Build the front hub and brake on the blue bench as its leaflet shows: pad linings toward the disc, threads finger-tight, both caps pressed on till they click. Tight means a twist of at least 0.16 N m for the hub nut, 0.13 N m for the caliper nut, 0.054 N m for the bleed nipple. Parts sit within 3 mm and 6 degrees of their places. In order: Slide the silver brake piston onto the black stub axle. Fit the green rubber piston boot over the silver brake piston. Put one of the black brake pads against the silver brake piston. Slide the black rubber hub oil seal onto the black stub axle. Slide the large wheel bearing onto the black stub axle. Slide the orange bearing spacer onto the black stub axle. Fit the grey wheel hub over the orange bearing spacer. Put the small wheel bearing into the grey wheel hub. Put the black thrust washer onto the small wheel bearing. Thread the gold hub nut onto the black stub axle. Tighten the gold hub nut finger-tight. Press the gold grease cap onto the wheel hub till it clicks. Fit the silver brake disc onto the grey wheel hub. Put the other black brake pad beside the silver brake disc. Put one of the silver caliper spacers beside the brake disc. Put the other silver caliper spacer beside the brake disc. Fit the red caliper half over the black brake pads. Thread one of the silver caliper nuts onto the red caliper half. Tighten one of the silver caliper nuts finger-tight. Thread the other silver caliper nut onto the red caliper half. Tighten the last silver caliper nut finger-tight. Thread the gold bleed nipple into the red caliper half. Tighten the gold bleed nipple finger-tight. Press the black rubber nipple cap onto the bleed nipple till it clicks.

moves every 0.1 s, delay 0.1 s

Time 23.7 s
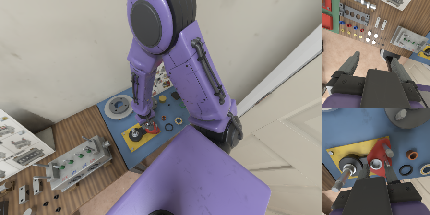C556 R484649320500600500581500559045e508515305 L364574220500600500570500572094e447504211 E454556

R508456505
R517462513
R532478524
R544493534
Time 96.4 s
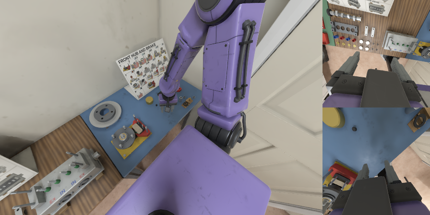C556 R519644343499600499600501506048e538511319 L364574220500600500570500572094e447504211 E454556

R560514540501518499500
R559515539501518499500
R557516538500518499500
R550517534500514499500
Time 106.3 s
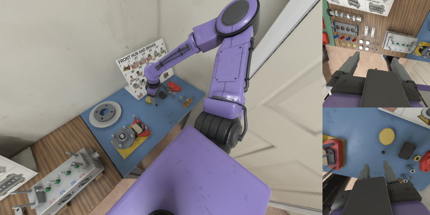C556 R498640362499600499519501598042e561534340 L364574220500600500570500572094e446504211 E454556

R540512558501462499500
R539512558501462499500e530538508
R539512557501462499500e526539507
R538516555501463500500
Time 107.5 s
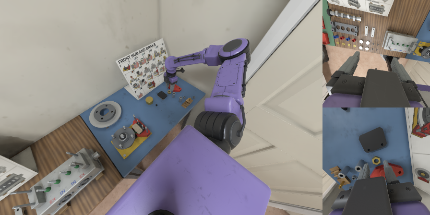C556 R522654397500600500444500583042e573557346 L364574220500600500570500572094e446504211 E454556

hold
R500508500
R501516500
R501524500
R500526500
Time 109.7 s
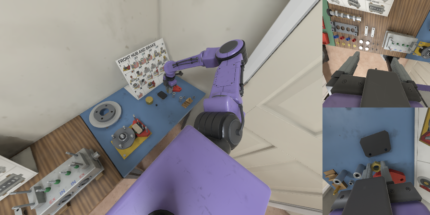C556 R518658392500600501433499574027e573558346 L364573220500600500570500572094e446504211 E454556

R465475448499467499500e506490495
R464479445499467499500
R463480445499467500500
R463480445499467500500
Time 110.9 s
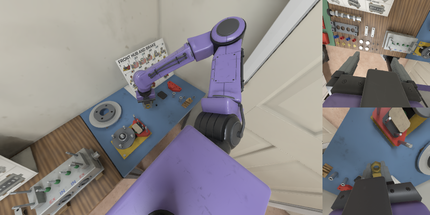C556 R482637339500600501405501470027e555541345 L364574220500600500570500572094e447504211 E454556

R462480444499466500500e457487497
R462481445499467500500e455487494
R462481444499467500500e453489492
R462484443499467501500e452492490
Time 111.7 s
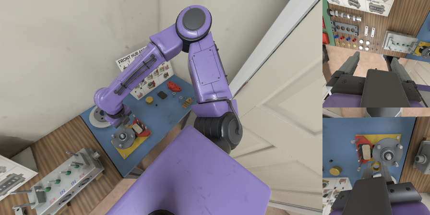C556 R458629304501600501451501413027e523536340 L364574220500600500570500572094e447504211 E454556

R485522478
R494516491
R498509497
hold
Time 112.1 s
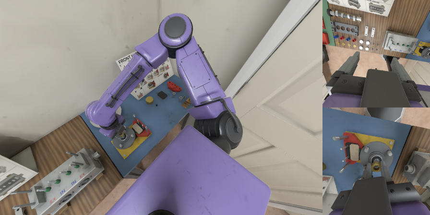C556 R454634298500600501459501409027e516539338 L364574220500600500570500572094e447504211 E454556

hold
hold
hold
R500501500
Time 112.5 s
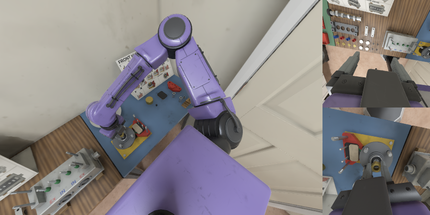C556 R454635298500600500459500409027e516539338 L364574220500600500570500572094e447504211 E454556

R500502501
R500504501
R500505500
R500506500
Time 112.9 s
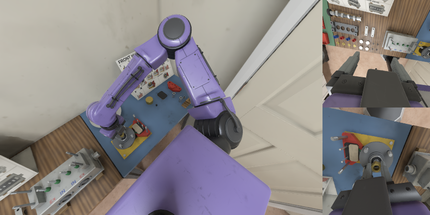C556 R454636298500600500459500409027e515540338 L364574220500600500570500572094e446504211 E454556

R500507500
R500507500
R500507500
R500506500
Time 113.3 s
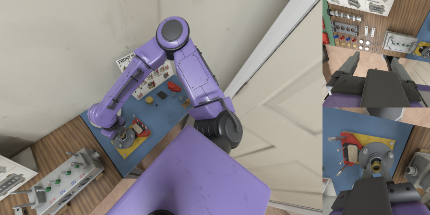C556 R454638298500600500459500409027e514541338 L364574220500600500570500572094e447504211 E454556

R500506500
hold
hold
hold
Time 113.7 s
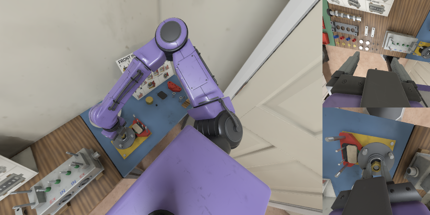C556 R454639298500600500459500409027e514541338 L364574220500600500570500572094e446504211 E454556

hold
R500502500500522500500
R500502500500545500500e496486489
R500502500500563500500
R500502500500569500500
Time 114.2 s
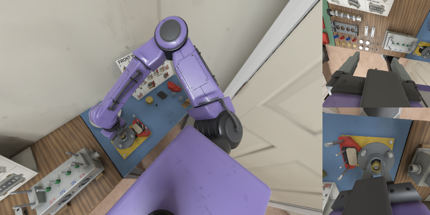C556 R454639298500600500435500424027e513538336 L364574220500600500570500572094e446504211 E454556

R500502500500571500500e492475477
R500502500500571500500
R500502500500571500500
R500502500500571500500
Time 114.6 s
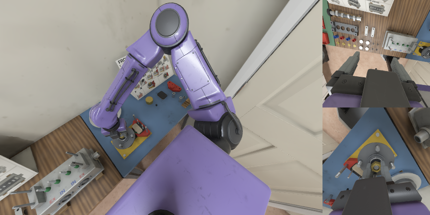C556 R454639298500600500400500493027e510529328 L364574220500600500570500572094e446504211 E454556

R500502500500572500500
R500502500500572500500e489480466
R500502500500572500500
R500502500500571500500
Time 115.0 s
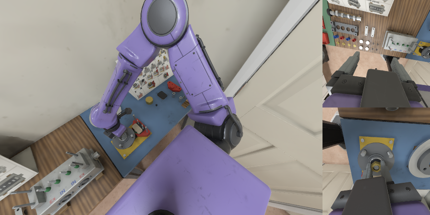C556 R454639298500600500426500567027e507522317 L364574220500600500570500572094e446504211 E454556

R499502500500571500500
R499502500500571500500
R499502500500572500500
R499502500500572500500
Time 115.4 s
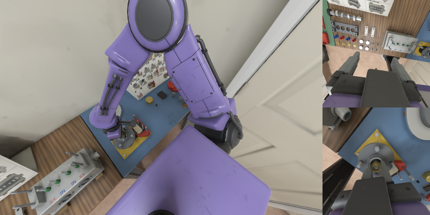C556 R454640298500600500496500600027e504517304 L364574220500600500570500572094e446504211 E454556

R499502501500572500500
R499502501500571500500e494498476
R499502501500571500500e496500487
R499502501500571500500e498501495
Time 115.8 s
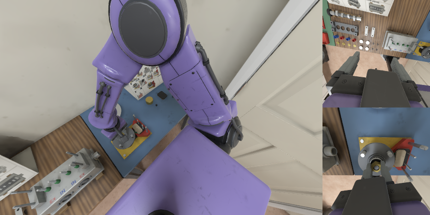C556 R454639299500600500570500572027e502516295 L364574220500600500570500572094e446504211 E454556

R499502501499571500500e499501499
R499502501500572500500e499501499
R499502501500572500500e499501501
R499502501500572500500e499501501
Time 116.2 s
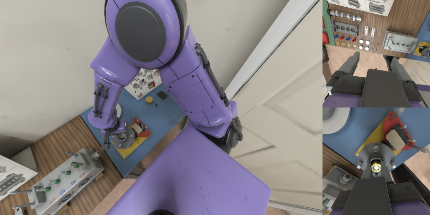C556 R454639298500600500600500499027e502516294 L364574220500600500570500572094e446504211 E454556

R500502501500571501500e498500498
R500502501500567501500
R500502501500549500500
hold
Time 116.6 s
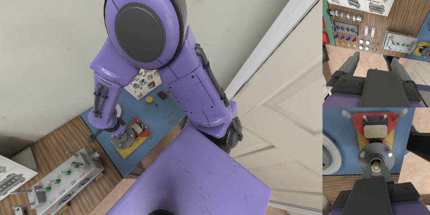C556 R454640298500600500570500429027e501516292 L364574220500600500570500572094e446504211 E454556

hold
R500502501500503500500
hold
hold
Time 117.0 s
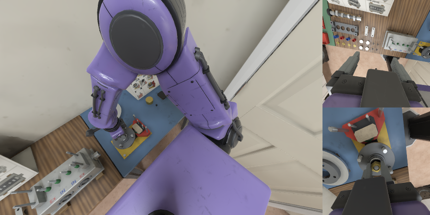C556 R454640298500600500559500419027e501516291 L364574220500600500570500572094e446504211 E454556

R500500501
hold
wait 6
R500500500500500500514
R500500500500500500512
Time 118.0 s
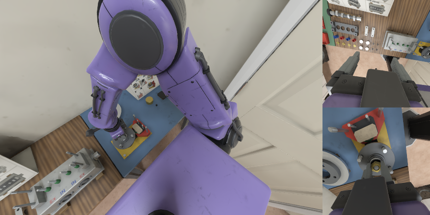C556 R454640298500600500559500419028e501516291 L364574220500600500570500572094e447504211 E454556

R500500500
hold
R500500500500495500500
R500501500500476500500
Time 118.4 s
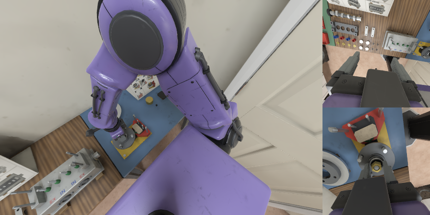C556 R454640298500600500559500419039e501516291 L364574220500600500570500572094e447504211 E454556

R500502500500454500500
R500501501500438500500
R500501501500431501500e508505535
R500500500500430500500
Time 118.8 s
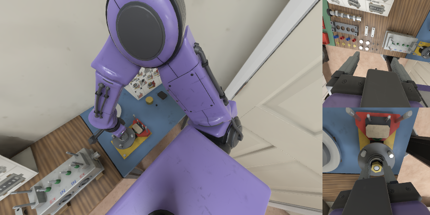C556 R454640298500600500594500466039e503516298 L364574220500600500570500572094e447504211 E454556

R500500500500430500500
R500499500500430500500e509511538
R500500500500430500500
R500500500500430500500
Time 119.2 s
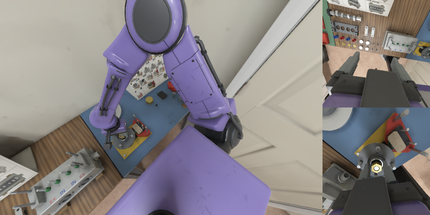C556 R454640298500600500589500545039e505520311 L364574220500600500570500572094e447504211 E454556

R501500500500430500500e510519538
R500500500500430500500
R500500500500430500500
R500500500500430500500e509524533
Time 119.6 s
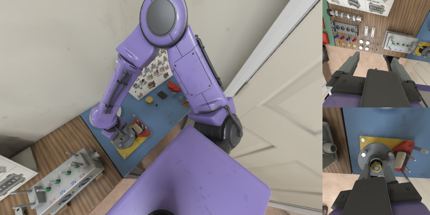C556 R454640298500600500530500595039e509526323 L364574220500600500570500572094e446504211 E454556

R500500500500430500500
R500500500500430500500
R500500501500430500500e508527526
R500500500500430500500
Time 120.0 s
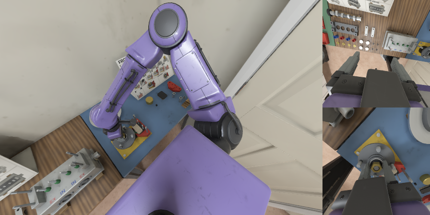C556 R454640298500600500452500588039e511534332 L364574220500600500570500572094e446504211 E454556

R500500500500430500500e508528523
R500500500500430501500
R500500500500430500500e507526518
R501500500500430500500
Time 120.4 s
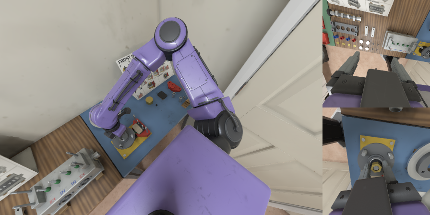C556 R454640298500600500404500526039e514543339 L364574220500600500570500572094e446504211 E454556

R500500500500429500500e507525515
R500499500500429501500
R500500500500429501500e507523512
R500500500500430500500
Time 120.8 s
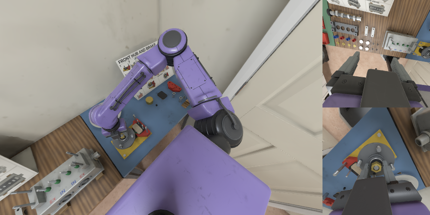C556 R454640298500600500414500448039e516551344 L364574220500600500570500572094e447504211 E454556

R500500500500435500500e505522509
R500500500500454500500
hold
hold
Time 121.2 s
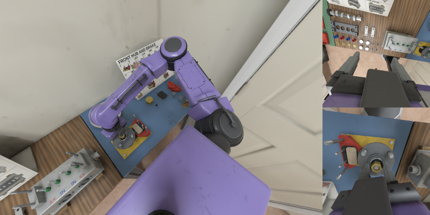C556 R454640298500600500458500409039e517556346 L364574220500600500570500572094e447504211 E454556

R500500500500499500483
hold
hold
hold
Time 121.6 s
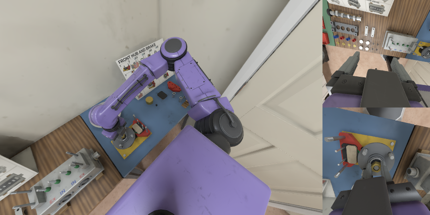C556 R454640298500600500459500409027e517556346 L364574220500600500570500572094e446504211 E454556

R500500500500505500500
R500500500500524500492
R500500500500546500500e497487495
R500500500500562500500
R500500500500569500500
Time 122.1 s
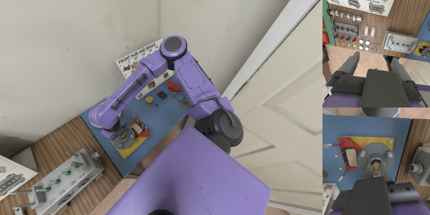C556 R454640298500600500434500425026e516553345 L364574220500600500570500572094e446504211 E454556

R500500500500570500500e495477489
R500500500500571500500
R500500500500571500500e494478487
R500500500500571500500
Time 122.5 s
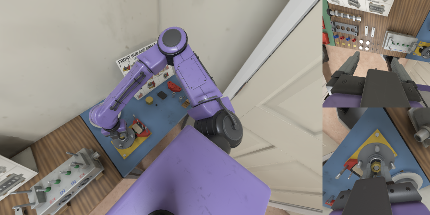C556 R454640298500600500400500496026e515545340 L364574220500600500570500572094e446504211 E454556

R500500500500570500500e493476484
R500500500500570499500
R500500500500570499500e493476480
R500500500500571500500
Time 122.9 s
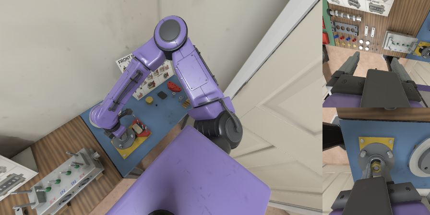C556 R454640298500600500427500569026e512537335 L364574220500600500570500572094e446504211 E454556

R500500500500571500500e492476476
R500500500500571500500
R500500500500571500500
R500500500500570500500e491477469
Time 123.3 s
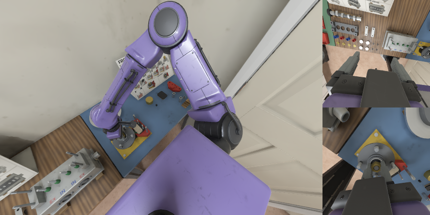C556 R454640298500600500500500600026e509528326 L364574220500600500570500572094e446504211 E454556

R500500500500570500500
R500500500500570500500
R500500500500571500500
R500500500500571500500e491485465
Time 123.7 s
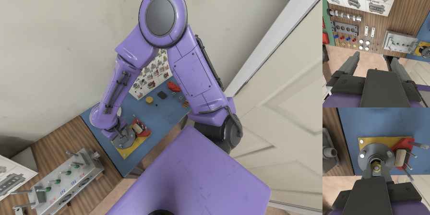C556 R454640298500600500572500570026e506521314 L364574220500600500570500572094e446504211 E454556

R500500501500570500500
R500500501500570500500
R500500501500570500500
R500500501500570500500
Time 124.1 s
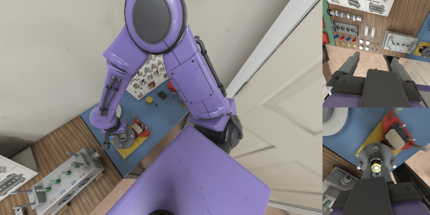C556 R454640298500600500600500496026e503517302 L364574220500600500570500572094e447504211 E454556

R500500501500570500500e493495467
R500500501500565500500
R500500501500546500500
hold
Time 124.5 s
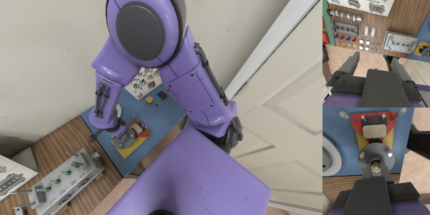C556 R454640298500600500568500427026e501516292 L364574220500600500570500572094e447504211 E454556

R500500501500508500500
hold
hold
R500500501500499500514
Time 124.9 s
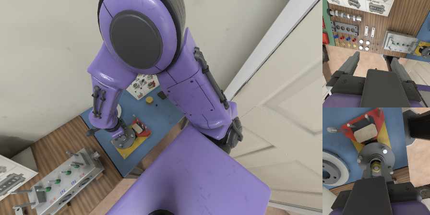C556 R454640298500600500558500418026e501516291 L364574220500600500570500572094e446504211 E454556

R500500501500499500512
hold
R500500500500486500500
R500500499500464500500
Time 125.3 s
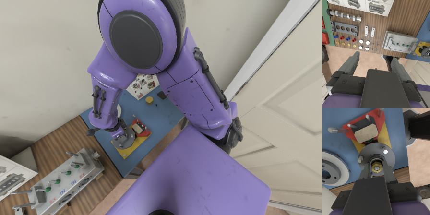C556 R454640298500600500558500419038e501516291 L364574220500600500570500572094e447504211 E454556

R500500499500444500500e506503528
R500500500500433500500
R500500501500430500500
R500500500500430500500e508508536
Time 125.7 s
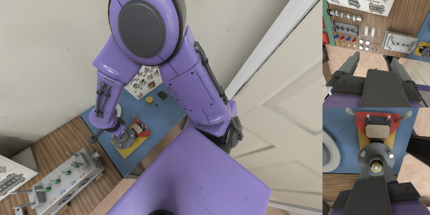C556 R454640298500600500594500466038e503517301 L364574220500600500570500572094e447504211 E454556

R500500500500430500500
R500500499500430500500
R500500500500430501500e510515538
R500500500500430501500
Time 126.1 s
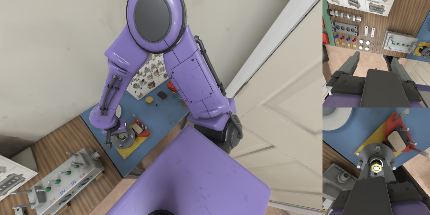C556 R454640298500600500589500545038e506521313 L364574220500600500570500572094e447504211 E454556

R500500500500430500500
R500500500500430500500e510522535
R500500500500430500500
R500500500500430500500e510526533
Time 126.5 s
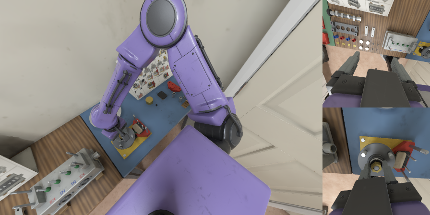C556 R454640298500600500530500595038e509527325 L364574220500600500570500572094e446504211 E454556

R500500501500430500500
R500500500500430500500e509527528
R500500500500430501500
R500500500500430501500
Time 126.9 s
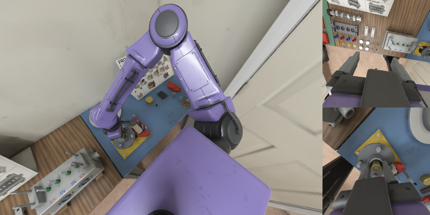C556 R454640298500600500452500588038e512536334 L364574220500600500570500572094e446504211 E454556

R500500500500430501500e507525519
R500500500500430500500
R500500500500430500500e506527517
R500500500500430500500
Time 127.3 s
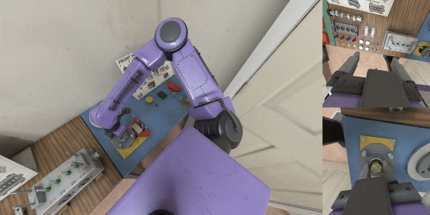C556 R454640298500600500404500526038e514544340 L364574220500600500570500572094e446504211 E454556

R501500500500430501500e506526513
R500500500500429501500
R500500500500429501500e506524511
R500500500500430501500
